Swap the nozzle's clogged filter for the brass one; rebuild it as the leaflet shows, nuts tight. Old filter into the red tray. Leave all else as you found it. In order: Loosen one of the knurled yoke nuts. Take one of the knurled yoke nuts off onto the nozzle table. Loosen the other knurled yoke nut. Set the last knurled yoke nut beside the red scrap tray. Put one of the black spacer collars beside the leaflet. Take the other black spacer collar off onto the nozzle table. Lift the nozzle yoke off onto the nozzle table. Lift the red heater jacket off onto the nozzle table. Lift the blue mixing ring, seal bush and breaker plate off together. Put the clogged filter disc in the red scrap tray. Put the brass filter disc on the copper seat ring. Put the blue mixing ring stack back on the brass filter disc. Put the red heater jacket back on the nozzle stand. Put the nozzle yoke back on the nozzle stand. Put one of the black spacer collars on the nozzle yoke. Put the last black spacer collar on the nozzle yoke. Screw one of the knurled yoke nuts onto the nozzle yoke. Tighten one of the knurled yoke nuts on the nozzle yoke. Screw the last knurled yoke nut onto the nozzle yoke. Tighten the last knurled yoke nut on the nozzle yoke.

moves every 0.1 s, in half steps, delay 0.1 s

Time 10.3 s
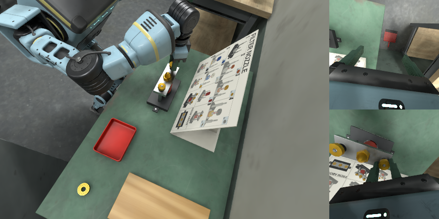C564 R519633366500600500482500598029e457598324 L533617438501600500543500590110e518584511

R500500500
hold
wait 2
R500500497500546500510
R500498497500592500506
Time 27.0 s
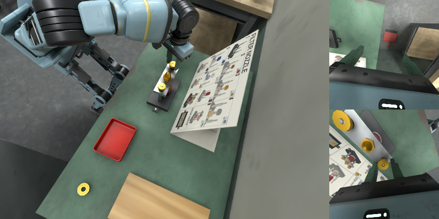C564 R519632366500600500435500576035e448569336 L533617438501600500543500590110e518584511

R500500500500452500488e511530476
R500500500500408500500e516552459
R499500502500394500500e516556462
R499500502500390500500
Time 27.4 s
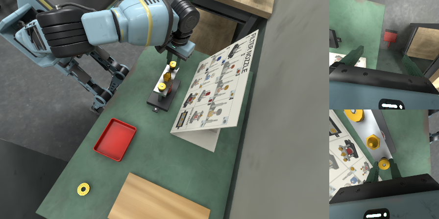C564 R520632366500600500409500541029e450577330 L533617438501600500543500590110e518584511

R500500500500390500492
R500500500501392498500
R500500500501392498500
R500500500500392500500
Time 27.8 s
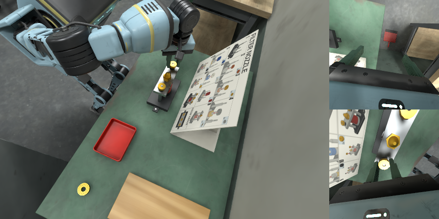C564 R519632366500600500412500452029e452583327 L533617438501600500543500590110e518584511

R500500500501390498500
R500500500501390498500
R503500500500392497500e504514495
R503500500501394498500
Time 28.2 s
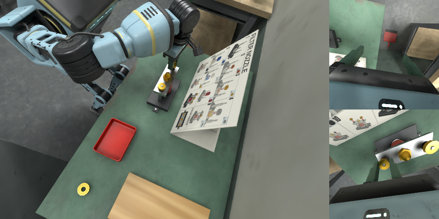C564 R519632366499600500466500406029e454587326 L533617438501600500543500590110e518584511

R502500501501394498500e501504498
R502500501501394498500
R502500501501394498500
R502500501501394498500
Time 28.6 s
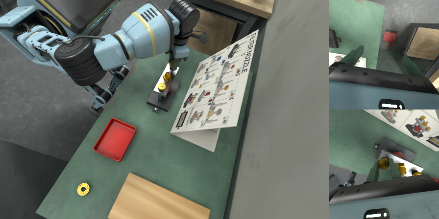C564 R519632366499600500544500410029e454589325 L533616438501600500543500590110e518584511

R502500501501392498500e502510497
R502500501501392498500
R502500501500390500500
R502500501500392500500
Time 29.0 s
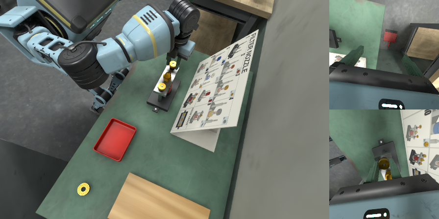C564 R519632366500600500596500471029e455592325 L533617438501600500543500590110e518584511

R500500503501392498500
R500500503501392498500
R499500502500392500500e501508498
R499500502500392500500
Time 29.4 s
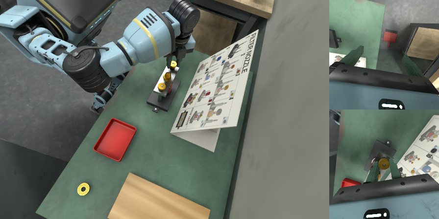C564 R520632366500600500581500558029e456595325 L533617438501600500543500590110e518584511

R499500502501390498500
R499500502501390498500e501506498
R499500502500392500500e494486501
R499500502500398500500
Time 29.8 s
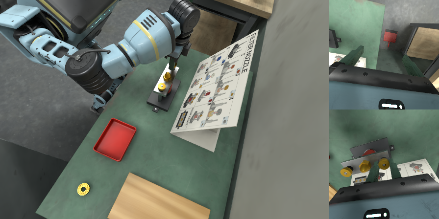C564 R520632366500600500522500597029e456595325 L533617438500600500543500590110e518584511

R498500499500432500500
R498500499500474500500
hold
hold
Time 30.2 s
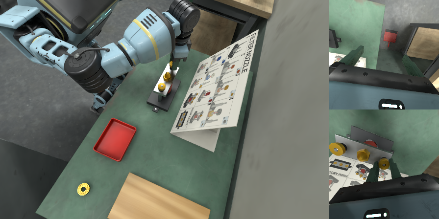C564 R520632366500600500482500598029e456595324 L533617438501600500543500590110e518584511

R498500499500546500510
R498500499500594500506
R500500500500610500500e493486500
R500500500500612500500
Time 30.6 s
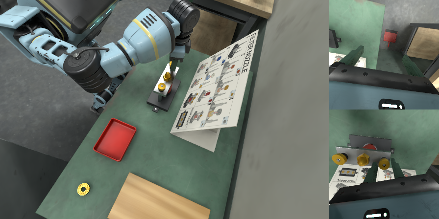C564 R519632366500600500536500593035e456594325 L533616438501600500543500590110e518584511

R500500500500612500500
R499502502502610501500e496486502
R500500500502610501500
R500498500500610500500
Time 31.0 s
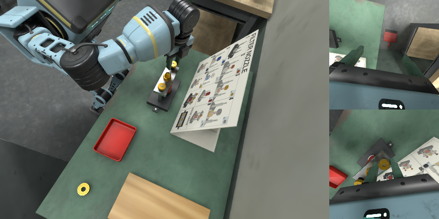C564 R519632366500600500590500544035e455591325 L533616438501600500543500590110e518584511

R500500500500610500500e495482504
R500500500500610500500
R499500502500608500500
R500500500500610500500
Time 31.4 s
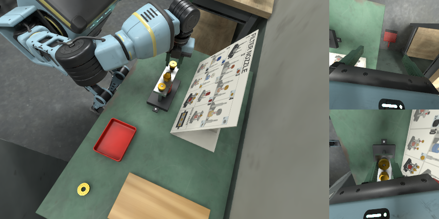C564 R519632366500600500589500454035e454587326 L533617438501600500543500590110e518584511

R502500501500612500500e492478507
R500500500500610500500
R499498502500610500500
R500500500502610501500
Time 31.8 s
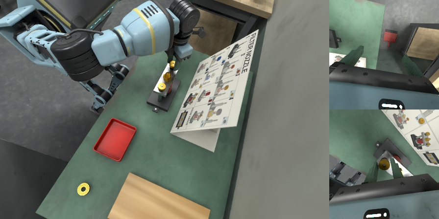C564 R519632366500600500535500406035e452583327 L533617438501600500543500590110e518584511

R502500501500610500500
R500500500500608500500e493476510
R499500502500610500500
R499500502500612500500
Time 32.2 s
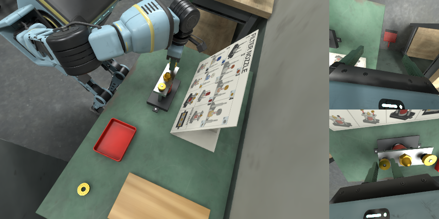C564 R520632366500600500454500411035e451579329 L533616438501600500543500590110e518583511

R500500500502610501500
R501500498502602501500e494476515
R500500500500564500500
hold
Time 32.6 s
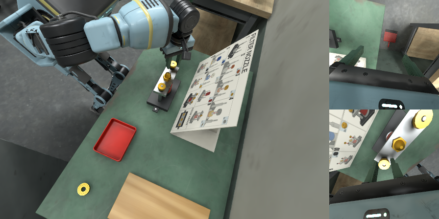C564 R520632366500600500405500468035e449574331 L533617438500600500543500590110e518584511

hold
hold
R500500500500454500488e508522489
R500498500500408500500
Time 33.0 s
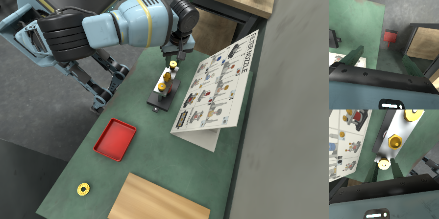C564 R519632366500600500405500468034e450576330 L533617438501600500543500590110e518584511

R501500498500390500500
R503500500500390500500
R504500498501390498492
R503500500500390497500e505514494
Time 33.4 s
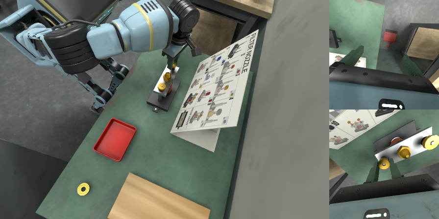C564 R519632366499600500459500409029e452582327 L533616438501600500543500590110e518584511

R504500501500388497500
R504498501501388498500
R504498501501390498500
R505498504501390498500
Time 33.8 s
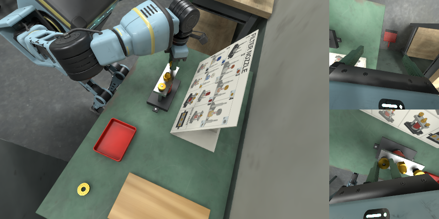C564 R519632366499600499549500413029e453586326 L533616438501600500543500590110e518584511

R505498504501388498500e504510498
R505498504501388498500
R504498505501390498500
R502498504501390498500
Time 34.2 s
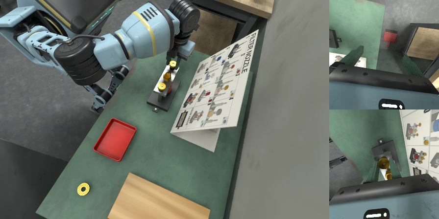C564 R519631365499600499595500468029e454589325 L533616438501600500543500590110e518584511

R501498506501388498500
R501498506501388498500
R501498506503388500500e504512498
R499496504503388500500
